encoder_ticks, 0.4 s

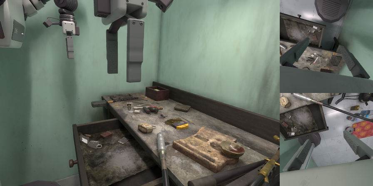R joints -16 118 2 105 -67 21 114, 373 -522 1045, 0 0 -100, 0 -100 0, 104. L joints 124 2 -101 132 -60 19 -138, 309 -12 1061, 0 0 -100, 0 100 0, 104. Torso joints 762. Camera 272 -797 1076, 45 86 -25, 89 -45 3
1865,3390,2066,3245,1287,2292,3347,104,3462,2073,900,3554,1370,2262,479,104,762

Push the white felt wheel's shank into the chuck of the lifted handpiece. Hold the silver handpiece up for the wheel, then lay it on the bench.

1850,3396,2075,3241,1293,2296,3340,64,3458,2074,896,3542,1369,2261,477,64,762
